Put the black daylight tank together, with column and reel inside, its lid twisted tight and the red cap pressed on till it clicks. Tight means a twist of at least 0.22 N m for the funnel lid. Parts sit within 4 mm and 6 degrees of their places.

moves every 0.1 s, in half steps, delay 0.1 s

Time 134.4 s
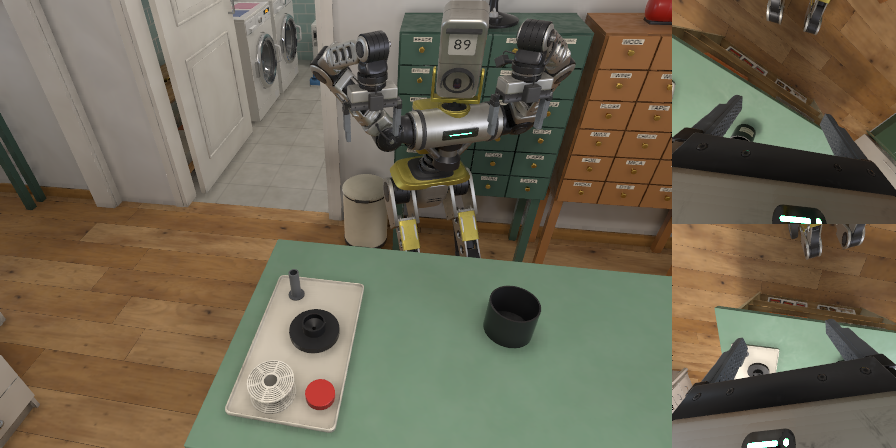C539 R513631500500600500598500518110e486605560 L599627494500600500598500518110e636607545

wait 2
R500502500e496496502 L500502500e506492500
Re492490502 Le514484500
Re490486502 Le518478500
Re488484502 Le520474501
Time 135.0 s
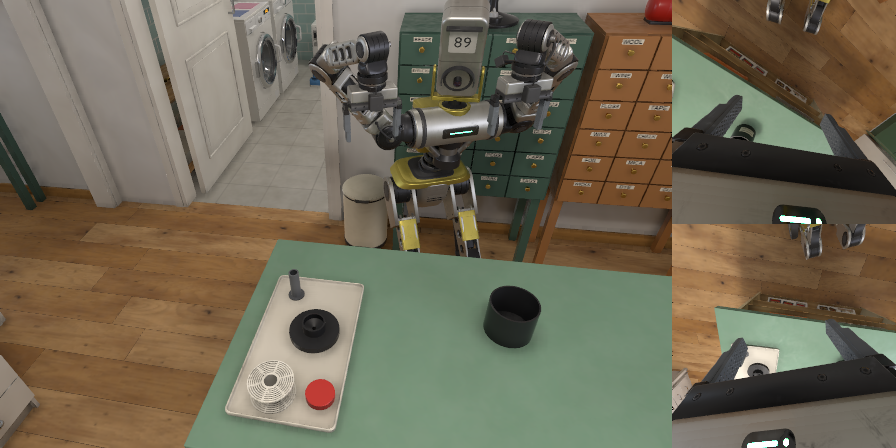C539 R513631500500600500598500518110e486604560 L599627494500600500598500518110e638605545

Re486480504 Le522470501
Re486476504 Le524466501
Re484474504 Le522462501
Re482474502 Le522462499
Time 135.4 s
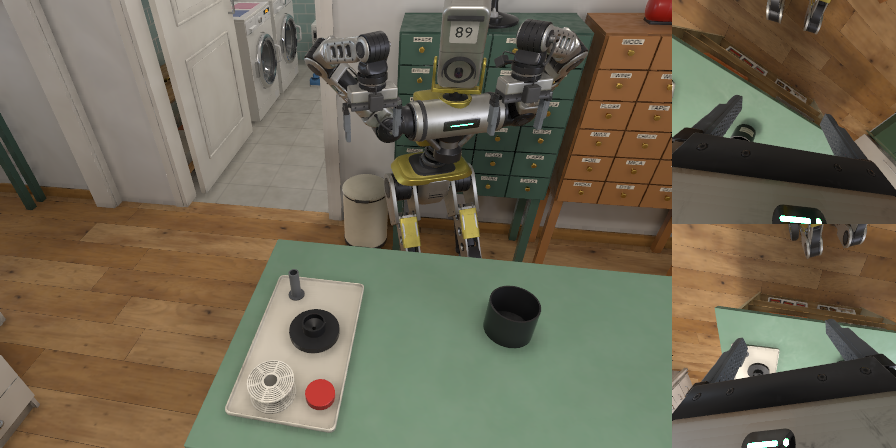C539 R513631500500600500598500518110e483600561 L599627494500600500598500518110e642599545

Re484472502 Le520462497
Re484472502 Le520464497
Re486472500 Le518464496
Re486474500 Le514464496
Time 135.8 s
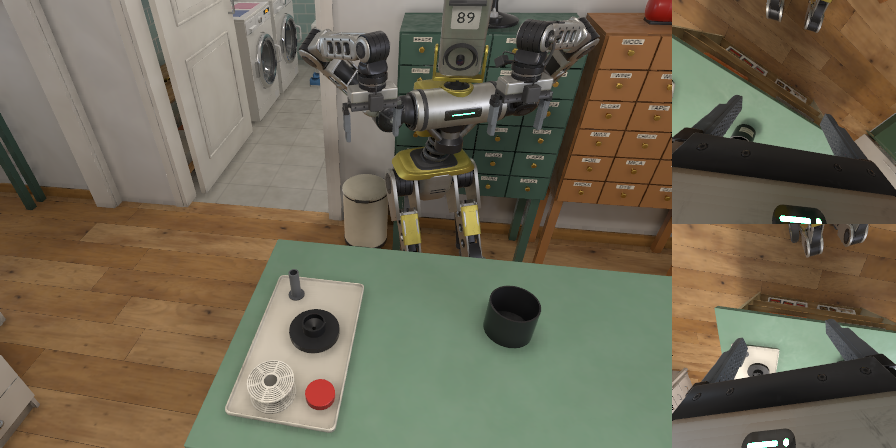C539 R513631500500600500598500518110e479594561 L599628494500600500598500518110e646590545

Re488476500 Le512468496
Re490478500 Le510472496
R500498500e492482498 L500498500e508476496
Re494486498 Le506482496
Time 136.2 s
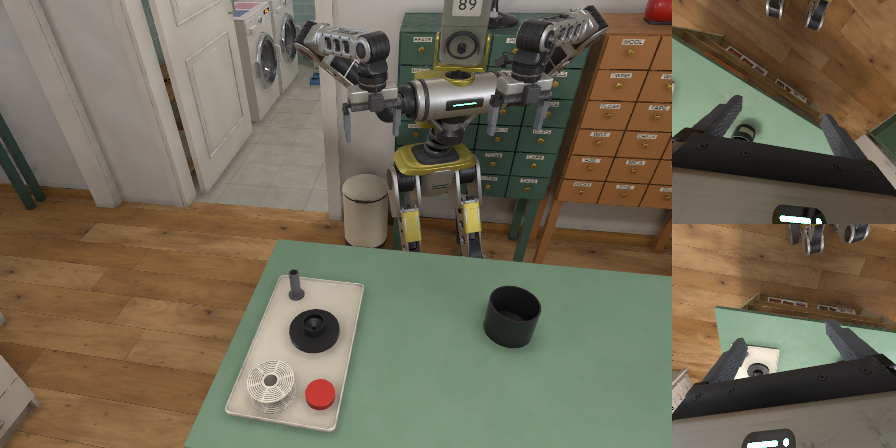C539 R513631500500600500598500518110e477589561 L599627494500600500598500518110e649583544

hold
Re498494500 Le502492500
hold
hold
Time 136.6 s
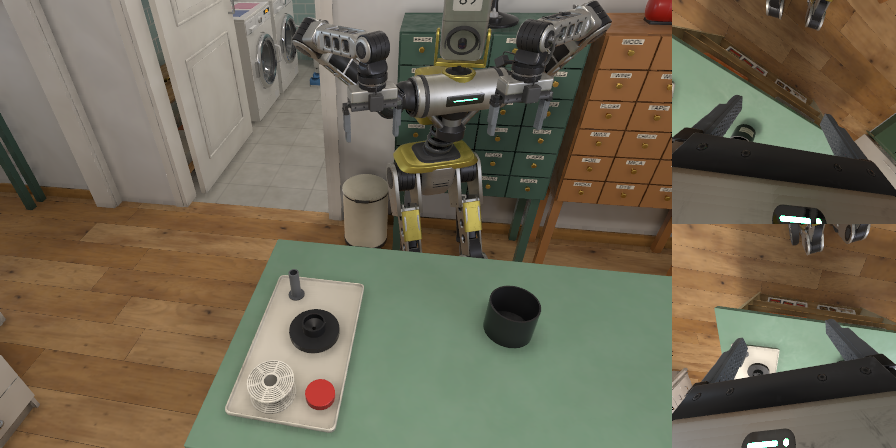C539 R513631500500600500598500518110e476586561 L599627494500600500598500518110e650581544

hold
hold
B500500498
B500500490
B500500478
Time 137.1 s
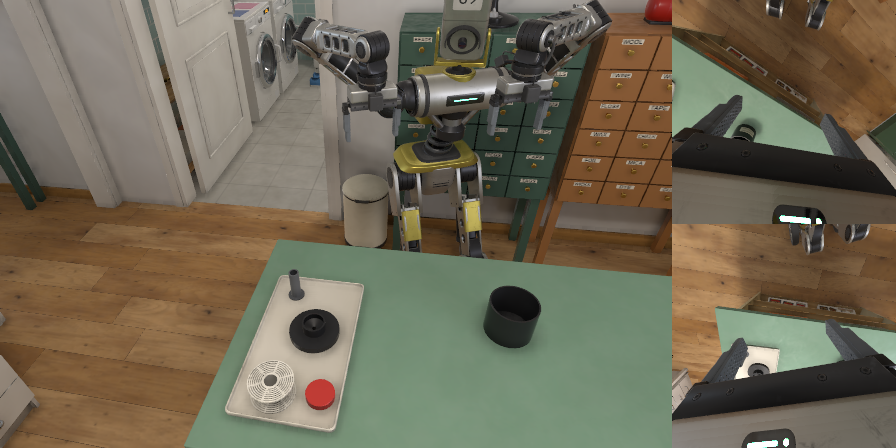C539 R512631500500600500598500518110e476586561 L598627494500600500598500518110e650580544

B500500465
R498500502 B500500453
L498500500 B500500443
B500500435
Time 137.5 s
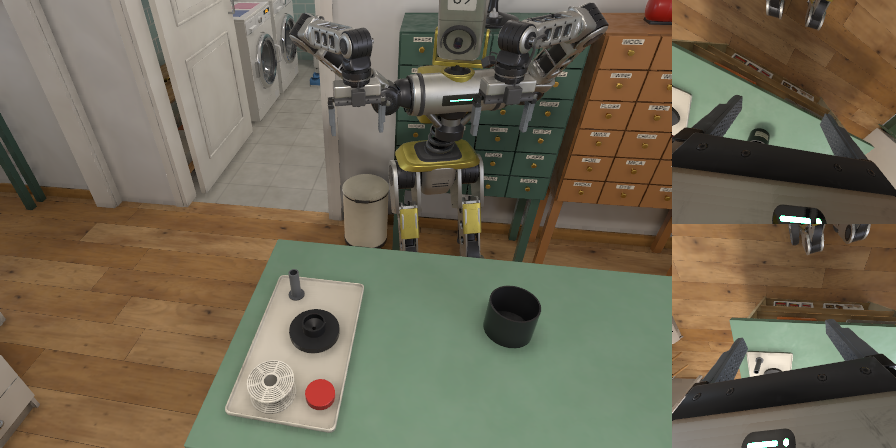C539 R502631509500600500600500506110e473586572 L586627493500600500600500506110e645580537

L498500500 B500500429
B500500425
B500500424
B500500426
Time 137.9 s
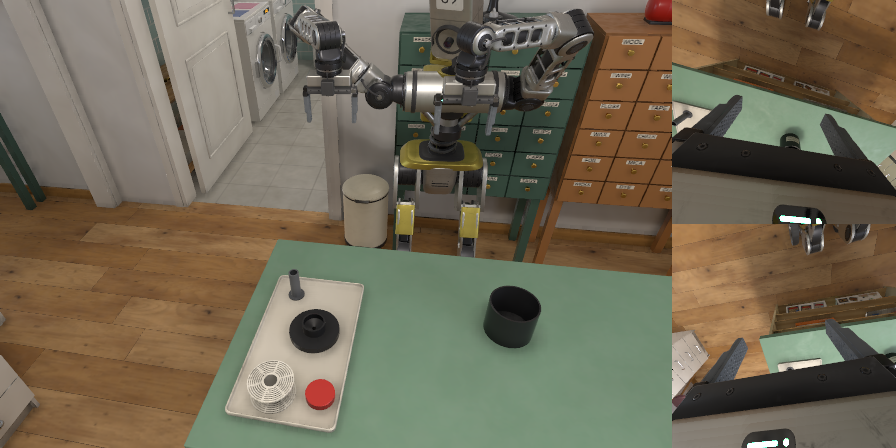C539 R486631528500600500599500484110e471586595 L564627494500600500599500484110e631580525

B500500430
B500500436
B500500444
B500500454
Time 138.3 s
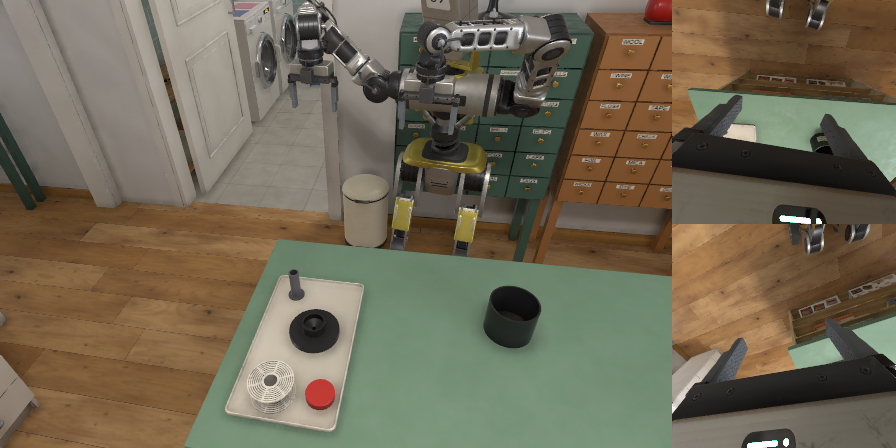C539 R474631550500600500593500464110e473586619 L544627500500600500594500465110e616580516

B500500466
B500500478
B501500490
R500498498 L502500498 B506500492
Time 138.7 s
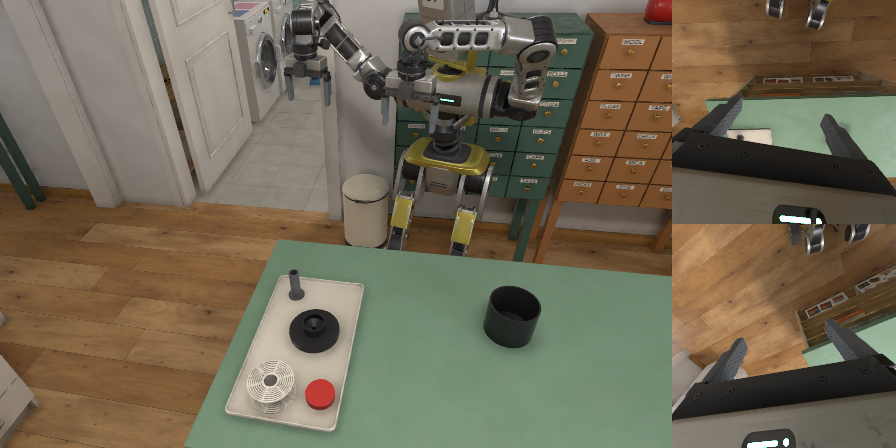C539 R471631560500600500590500456110e477586631 L536627504500600500590500456110e607580513

L502500498 B517500483
B530499468
B541498456
L496502498 B551498446
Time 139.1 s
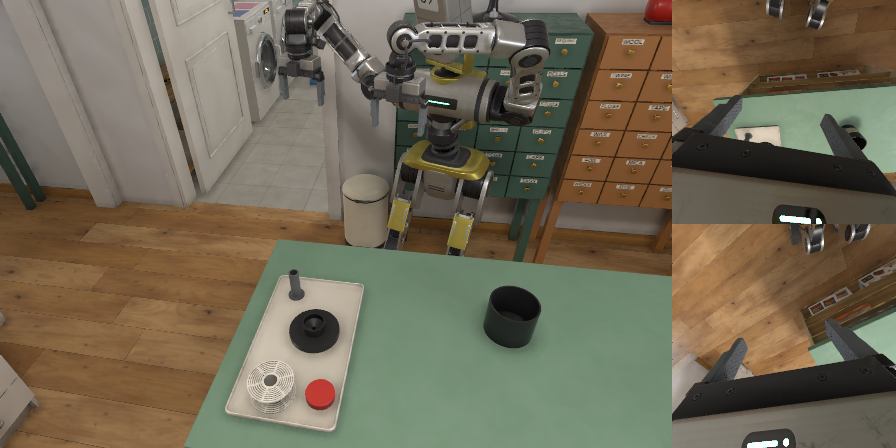C539 R465631559500600500587500450110e476586630 L526627499500600500587500450110e600580506

R498502502 B558497438
L498500500 B562496433
B564496431
B564496431
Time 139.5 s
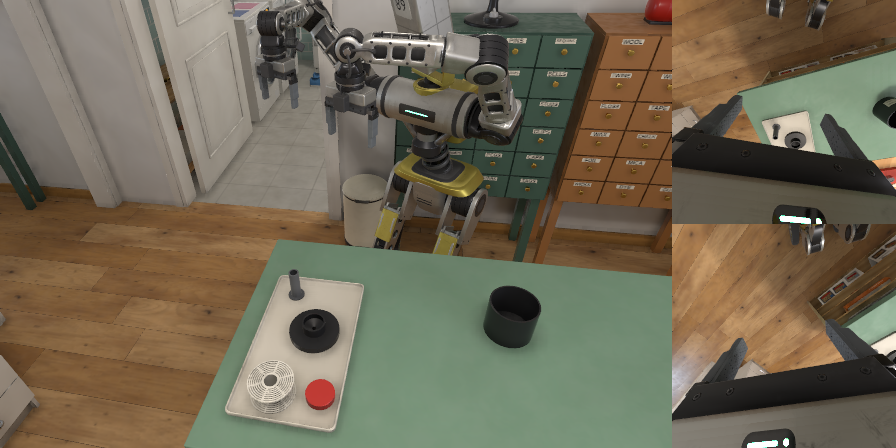C539 R447631560500600500576500435110e472586628 L495627490500600500576500435110e571580483

L500500500 B561496434
B555496440
B547497448
B538498458
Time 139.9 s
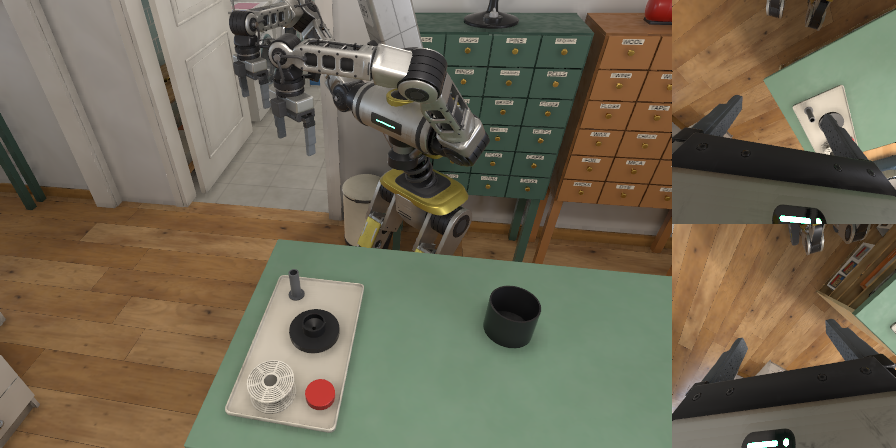C539 R429631565500600500562500421110e467586627 L463627486500600500562500421110e535580465

R504498500 B527499470
R502498498 B515500483
R502498498 L504498500
hold
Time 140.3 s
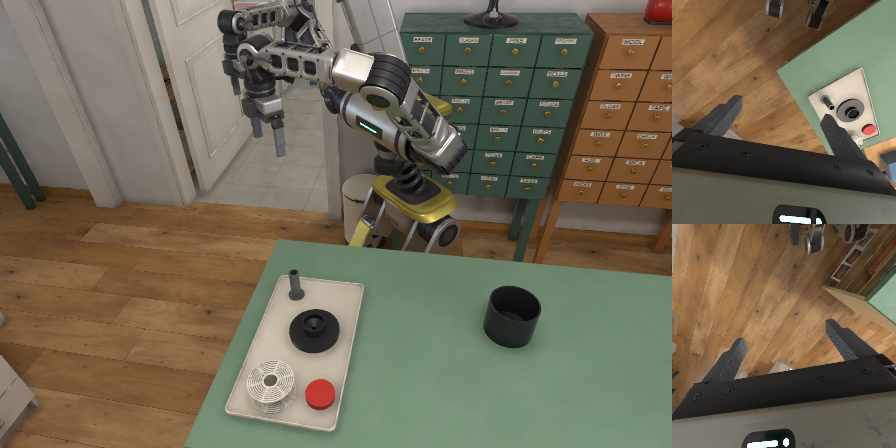C539 R422631568500600500555500417110e464586626 L450627487500600500555500417110e517580459

hold
hold
hold
L500508484
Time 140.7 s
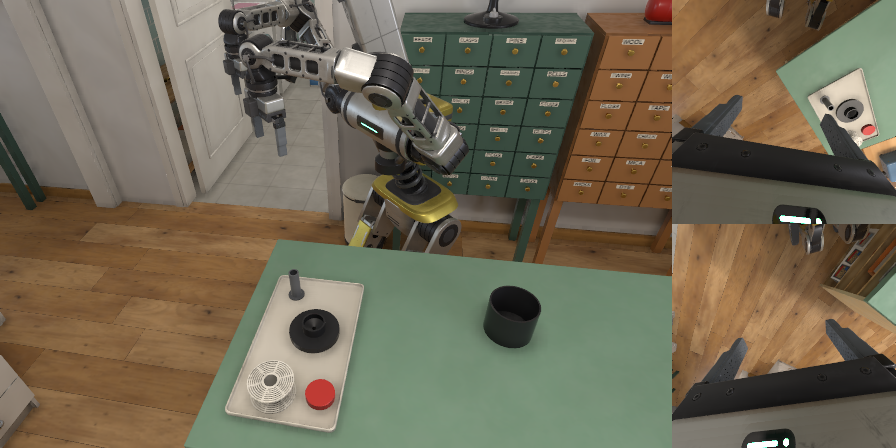C539 R423631568500600500555500417110e464586626 L451627487500600500556500417110e517580459

L501518464498500502500
L502532436496498504500
L504544416496498506500
L505550404496498508500e531516447
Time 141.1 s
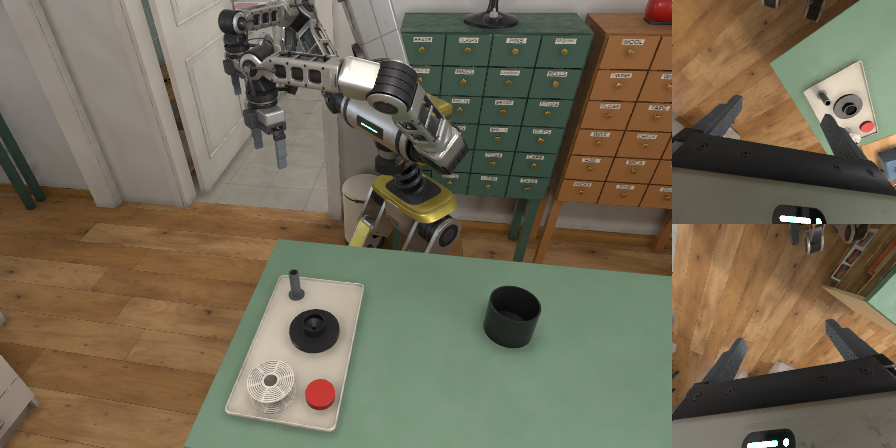C539 R423631568500600500555500417110e464586626 L451632477498600498556500417110e519582454

L503552400494498508500e531516451
L503550398494496508500e529522453
L503552398494496506500e527526455
L505552398494498506500e525528457
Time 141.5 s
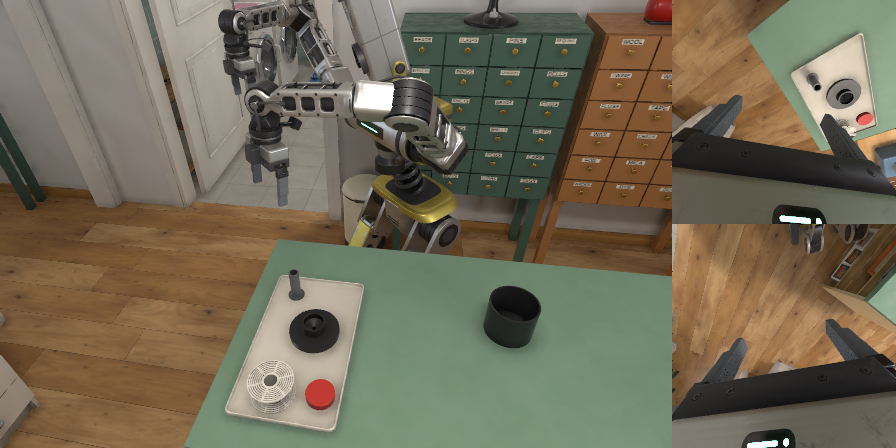C539 R423631568500600500555500417110e464586626 L452644455492600494558500419110e526586443

L505552400494498508500e525532457
L505552400494498508500e523546451
L503552398494498508500e521548453
L501552398494496508500e519552456
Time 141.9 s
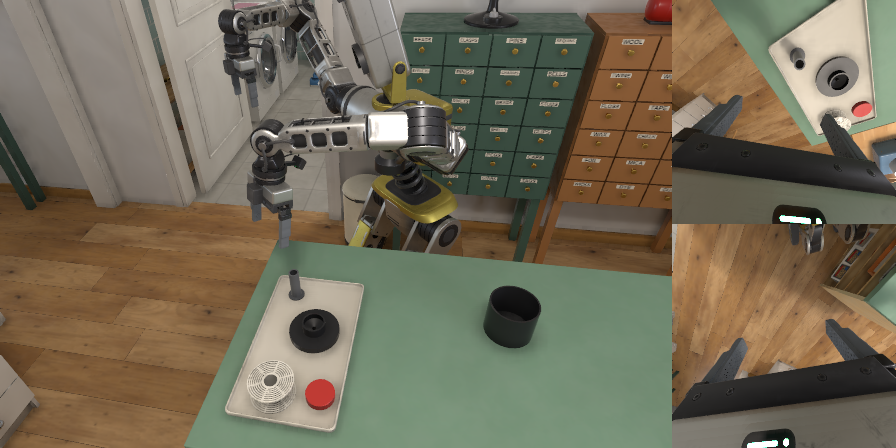C539 R423631568500600500555500417110e464586626 L453655433487599490559499419110e531594433

L503552398494496508500e519554460
L505552398494498508500
L505552398494498508500
L503552400494496508500
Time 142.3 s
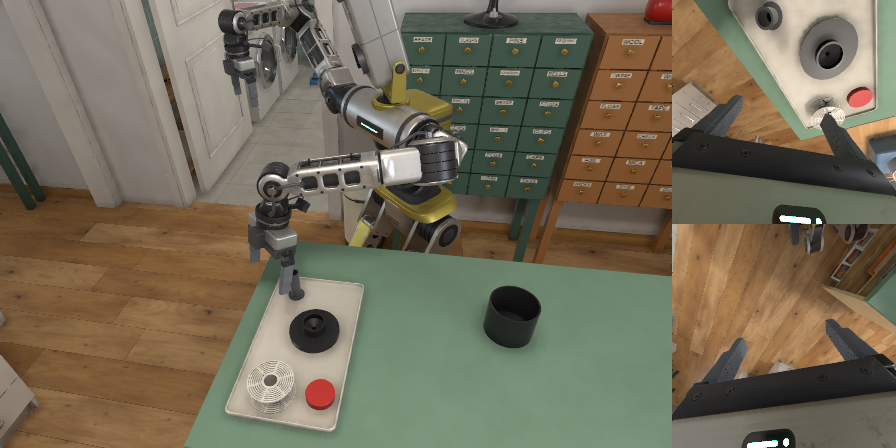C539 R423631568500600500555500417110e464586626 L454667411482597486561500420110e535605424

L503550400494498508500
L503550398494498508500
L503552398494498508500
L503550402494496508500
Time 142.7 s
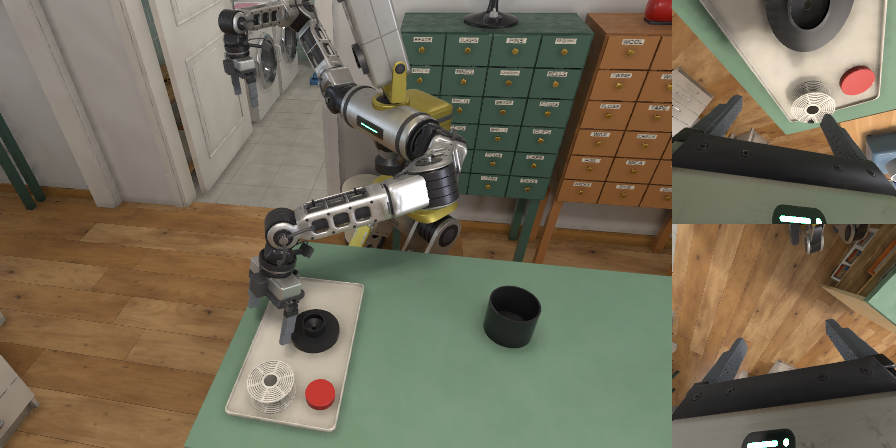C539 R423631568500600500555500417110e464586626 L455678389477596481562500422110e536615420

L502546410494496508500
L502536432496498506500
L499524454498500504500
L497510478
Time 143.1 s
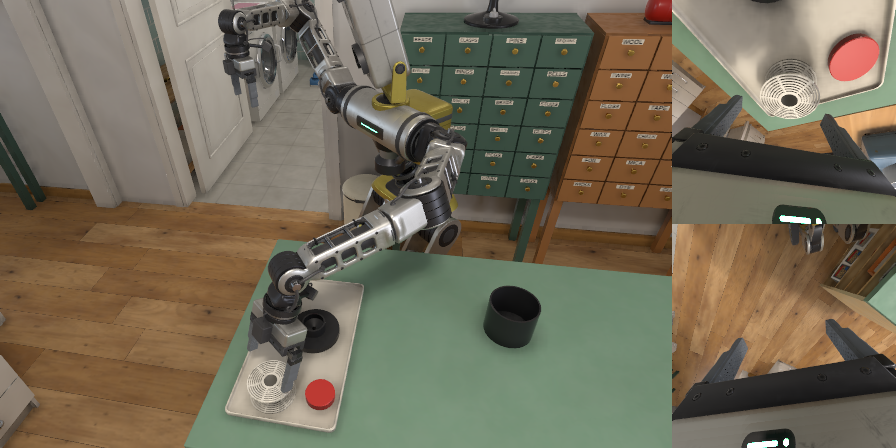C539 R423631568500600500555500417110e464586626 L455687372473594478564500423110e533624419

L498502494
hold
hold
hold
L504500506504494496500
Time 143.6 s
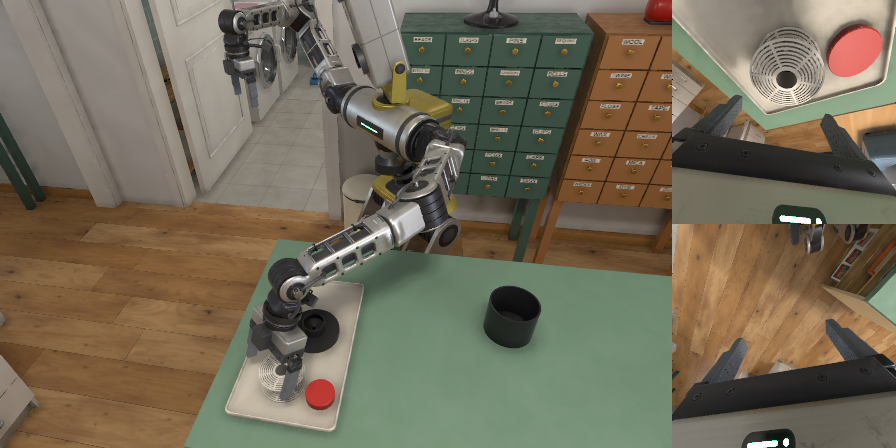C539 R423631568500600500555500417110e464586626 L455688370473594478563500423110e532626419

L510500514508490492500
L515498522512484486500
L521500527516480482500
L519500523516482484500
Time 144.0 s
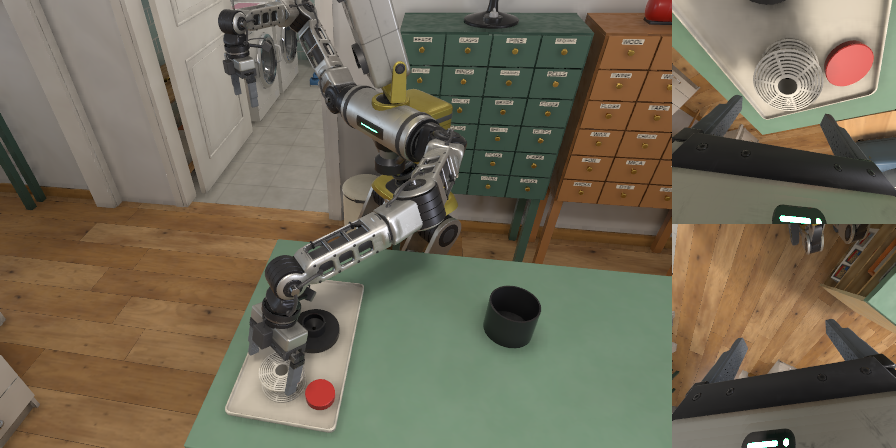C539 R423631568500600500555500417110e464586626 L457688373480596481569501427110e530626420

L514502516512486488500
L508500508
hold
hold
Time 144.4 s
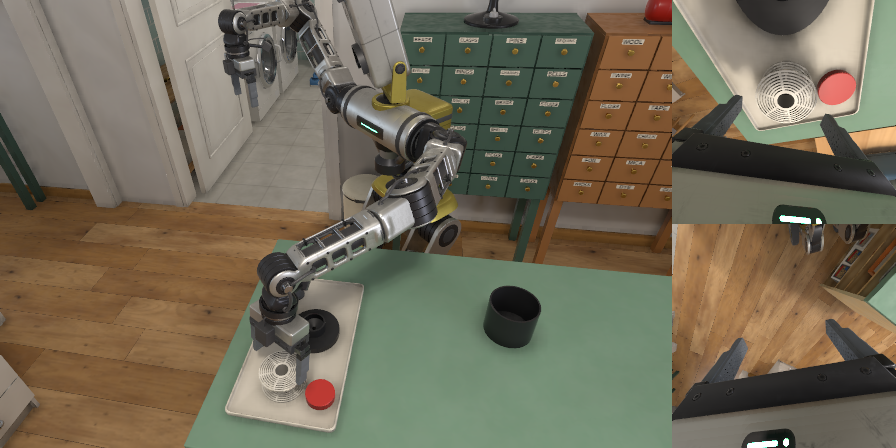C539 R423631568500600500555500417110e464586626 L460688376489599488576500435110e527626421

L500500500
L500502500
L500510500
L500520500
L500528500
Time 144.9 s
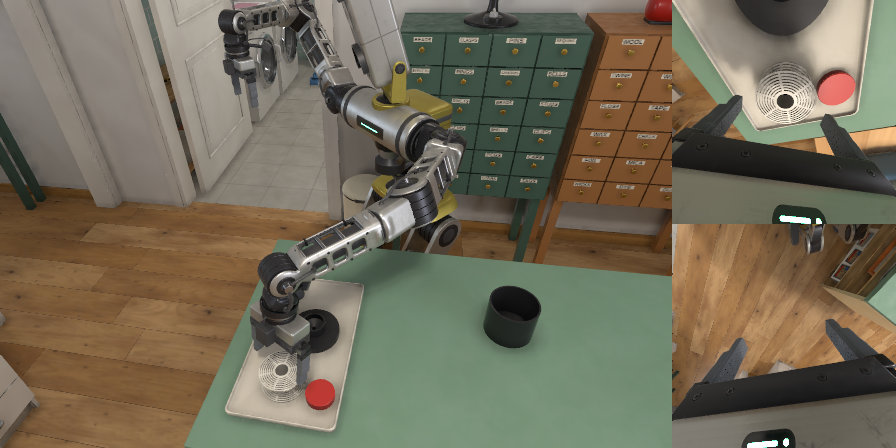C539 R423631568500600500555500417110e464586626 L460688376489599488576500435110e527626421

L500532500
L500530500
L500522500
L500512500500500498500
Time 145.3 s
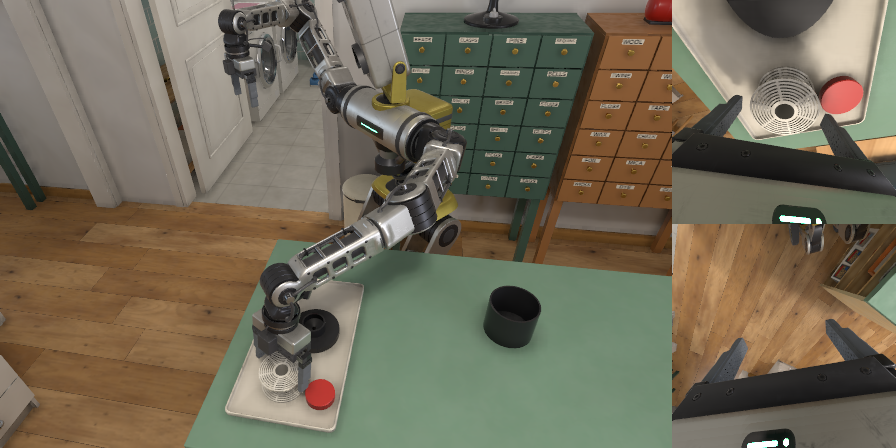C539 R423631568500600500555500417110e464586626 L460695376489599488576500435110e527629420

hold
hold
L502500500500500500470
hold
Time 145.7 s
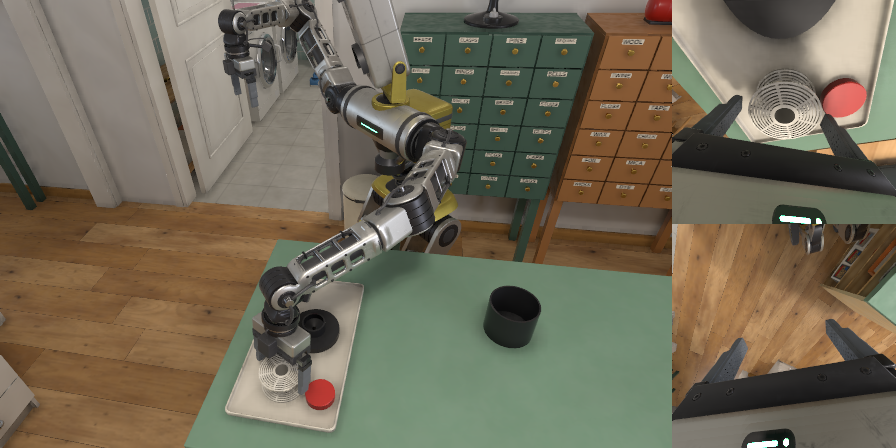C539 R423631568500600500555500417110e464586626 L460696376490599488576500435110e526630421

hold
hold
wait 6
L500484502
L502468510502500500500
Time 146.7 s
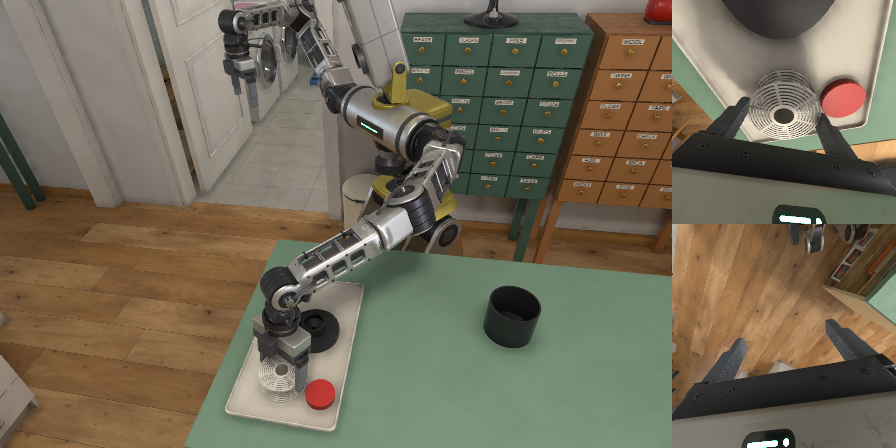C539 R423631568500600500555500417110e464586626 L461696376490599488576500435091e526630420

L501456538506502500500e520464497
L502454566512502500500e530458495
L504454584514504500500e534464493
L504458592514504498500e532468497
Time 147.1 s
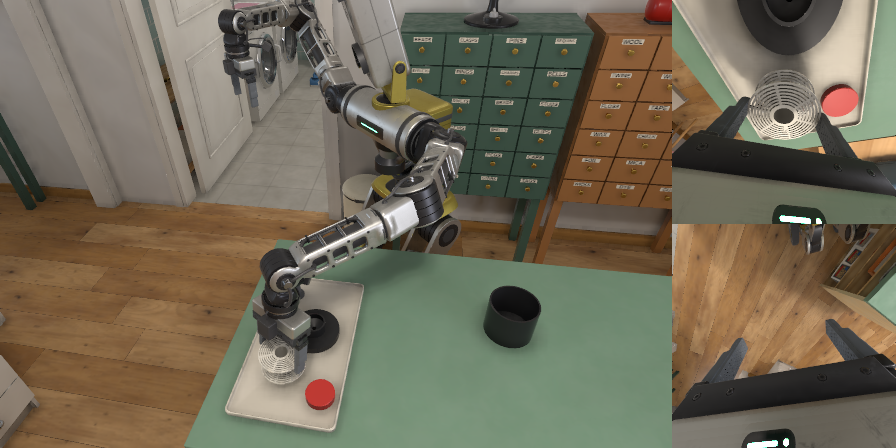C539 R423631568500600500555500417110e464586626 L461688384490599492575503434091e530623420

L504458594516504498500e524472499
L504458594516504498500e524474501
L504460592516504500500e520478501
L504464584514504500500
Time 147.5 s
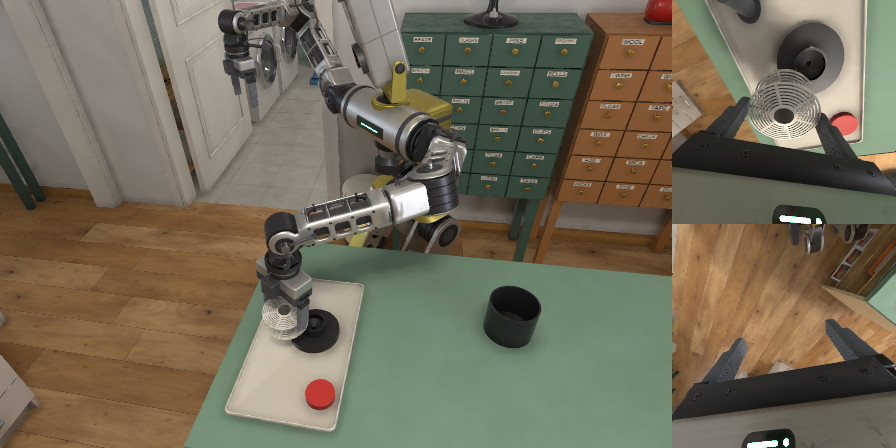C539 R423631568500600500555500417110e464586626 L462679404490599503573509433091e537617419

L502472564510502500500
L501480542506502500500
L499490522
L500498506502500498500
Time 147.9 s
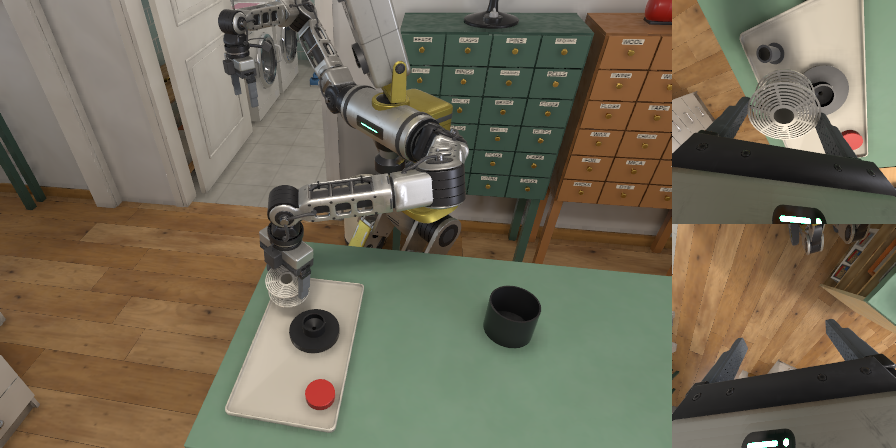C539 R423631568500600500555500417110e464586626 L462673418490599510572514432091e539614419

hold
hold
L500504512
L501508526
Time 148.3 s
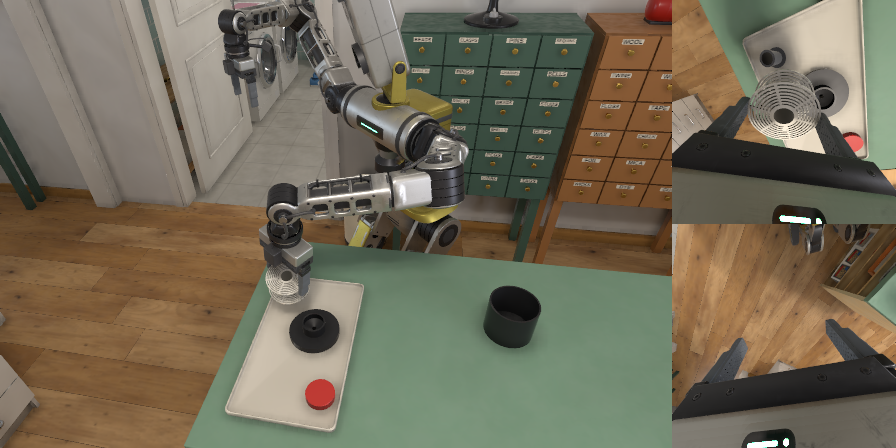C539 R423631568500600500555500417110e464586626 L462672419491599511572514432091e539614419

L503514542500500502500
L503516552
L501514548502500500500
L499510534e496492504
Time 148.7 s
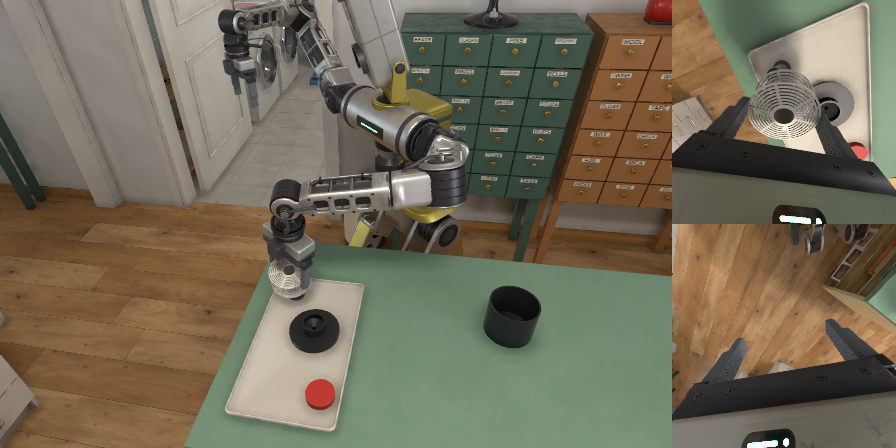C539 R423631568500600500555500417110e464586626 L463675427490599511572515432091e540614419

L501510524
L501506520
L502504516
L500502512
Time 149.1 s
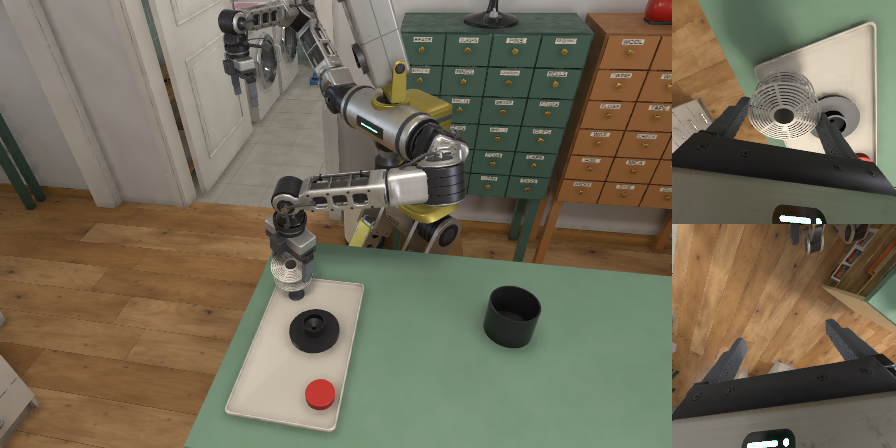C539 R423631568500600500555500417110e464586626 L463677433490599512572515432091e539613420

L500500508
L500500506498500500500
L500500504490500502500
L500502506482500502500
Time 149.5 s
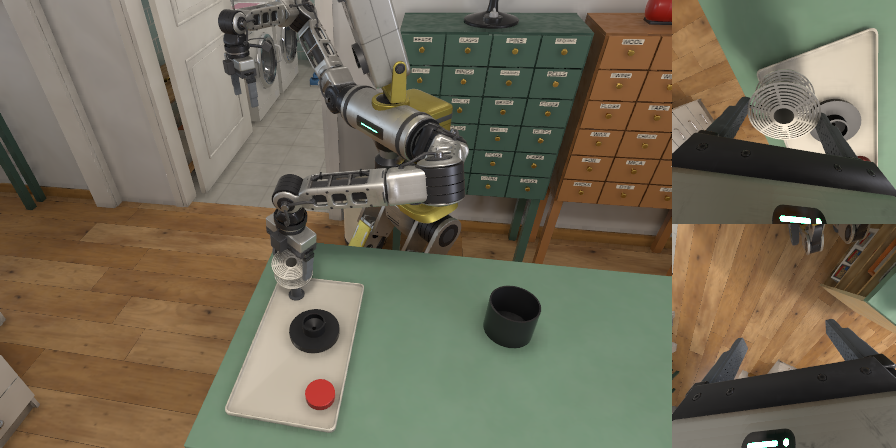C539 R423631568500600500555500417110e464586626 L463678435490599511572515432091e539613420

L500504508472500501500
L500506508468500501500
L500504506478500499500
hold
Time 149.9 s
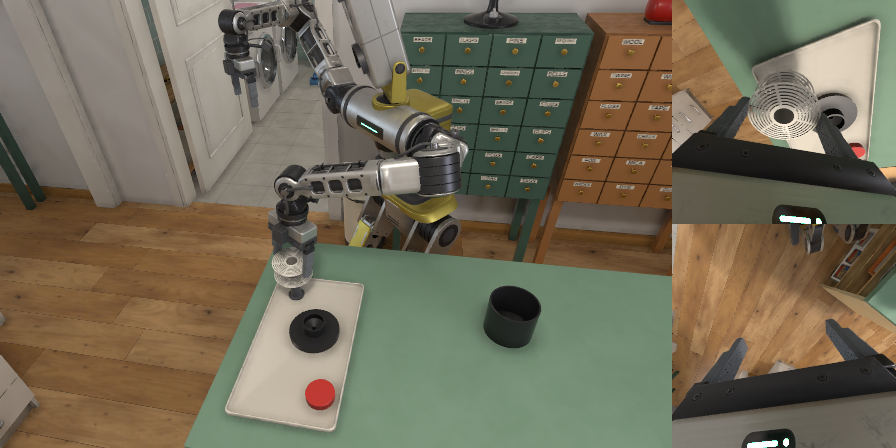C539 R423631568500600500555500417110e464586626 L463678437489599493572503430091e537609422

hold
hold
L500516500
L500534500
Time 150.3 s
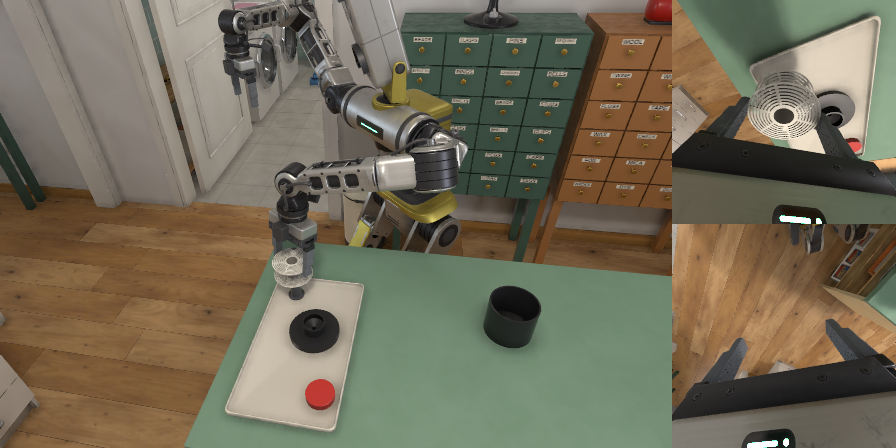C539 R423631568500600500555500417110e464586626 L463679437490599489572500430091e536608423

L500546500
L500548500e490514498
L500548500e490514498
L500546500e490516498
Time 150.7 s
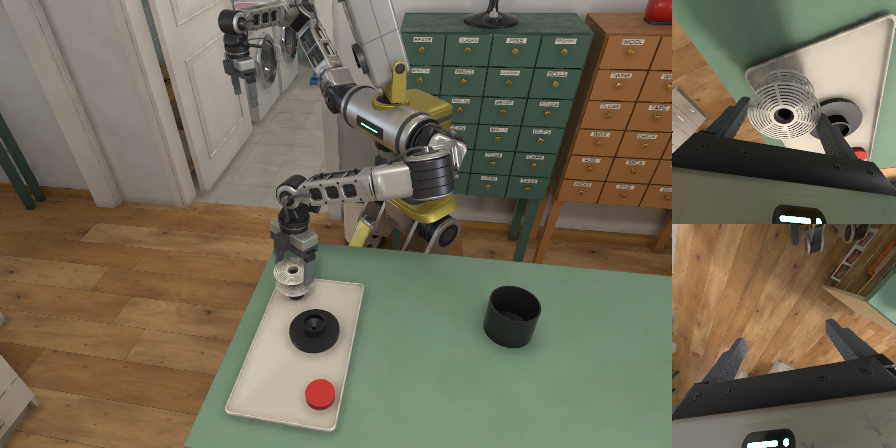C539 R423631568500600500555500417110e464586626 L463688437490599489572500430091e534611422

L500536500
L500524500
L500510500
hold
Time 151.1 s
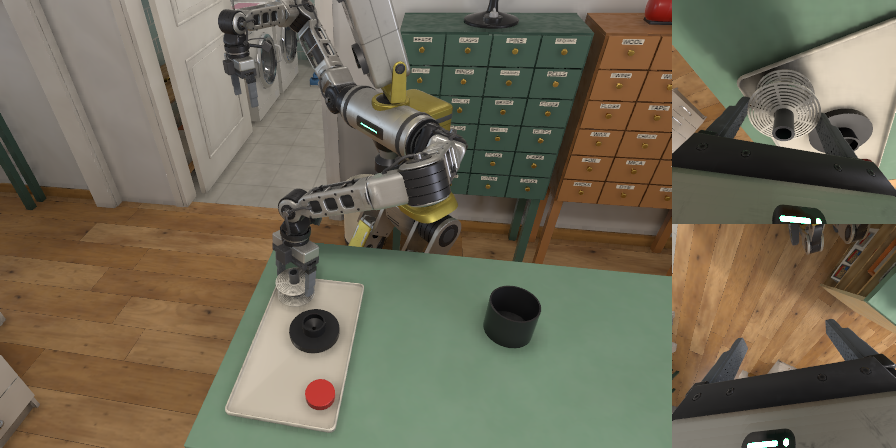C539 R423631568500600500555500417110e464586626 L463695437490599489572500430091e532614422

hold
L500502500500500500510
hold
hold
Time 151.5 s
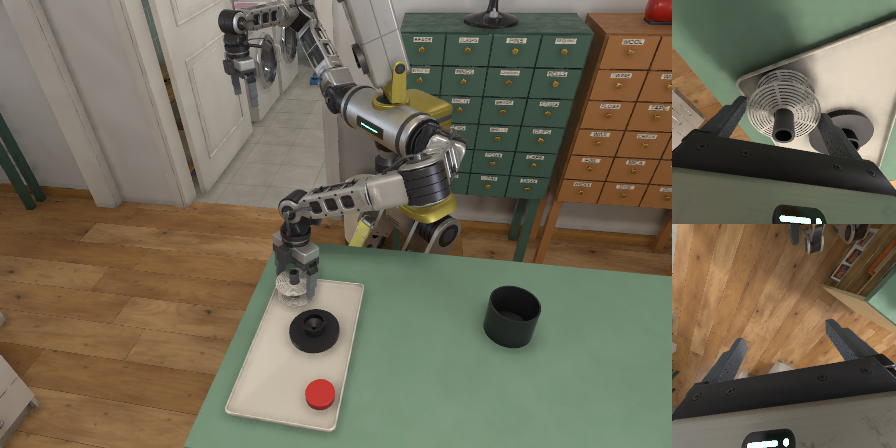C539 R423631568500600500555500417110e464586626 L463696437490599489572500430101e532614422

hold
L500492500504500496500
L500478500508500492500
L500474500512500488500
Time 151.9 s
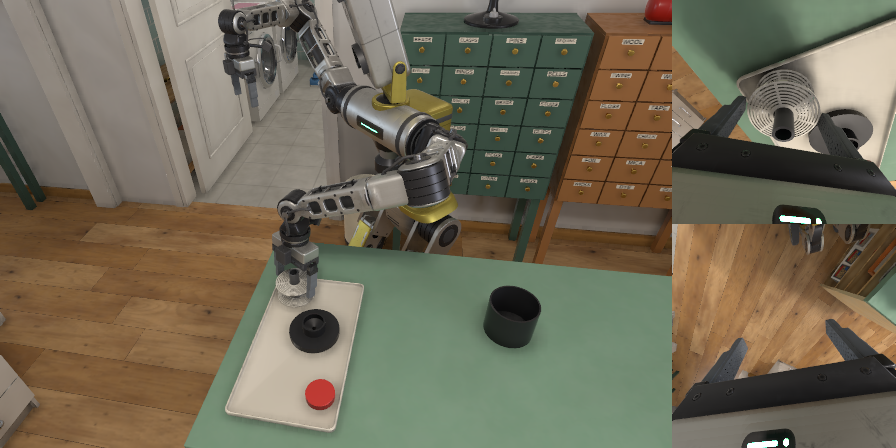C539 R423631568500600500555500417110e464586626 L463695437492599491572500430101e532614422

L502482500514500486500
L500492502512500488500
hold
L500500500
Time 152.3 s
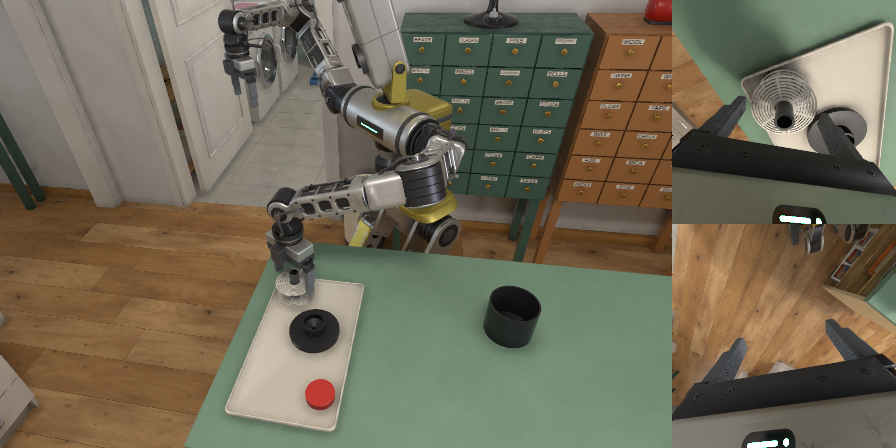C539 R423631568500600500555500417110e464586626 L463691437500600500572500430101e530615422

hold
L500500500500500500460
L500500500500500500460
L500500500500500500460
